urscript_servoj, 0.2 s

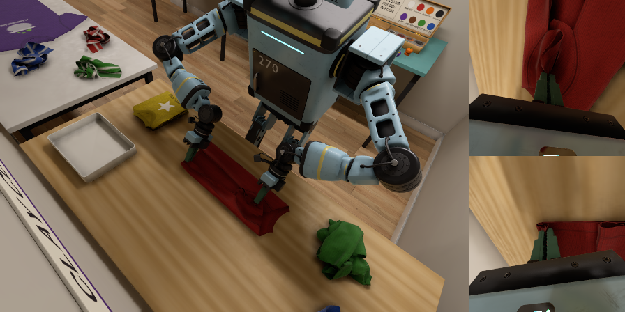R joints 80 30 -104 109 -156 75 6, 457 -101 29, 55 0 -84, -84 -1 -55, 4. L joints 93 49 -124 127 18 -67 16, 399 219 44, 54 0 -84, -84 0 -54, 3. Torso joints 483. Base. Camera 835 406 844, -50 -38 -78, -69 72 10
servoj([1.3891, 0.5161, -1.8149, 1.9038, -2.7230, 1.3018, 0.1025]) # right
rq_move(247) # right
servoj([1.6251, 0.8473, -2.1647, 2.2142, 0.3085, -1.1723, 0.2782]) # left
rq_move(248) # left
set_torso([0.483])
set_base([0.000, 0.000, 0.0000])

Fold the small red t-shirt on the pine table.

servoj([1.3756, 0.5188, -1.8219, 1.9072, -2.7710, 1.2998, 0.1238]) # right
rq_move(255) # right
servoj([1.5949, 0.8410, -2.1762, 2.1995, 0.2446, -1.1720, 0.3108]) # left
rq_move(255) # left
